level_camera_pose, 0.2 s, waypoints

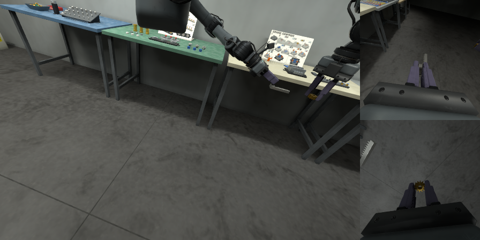R 526 196 480, 0 100 0, 58 0 -82, 26. L 498 237 684, 85 42 -30, -33 0 -94, 12. Base. Camera 1232, 10 63 77, 99 -16 0
R631549370500600500558500418026 L625559421585542470467500406012 B500500500

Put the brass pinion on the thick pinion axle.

R631549370500600500559500419000 L624559421585542470467500406000 B543501510
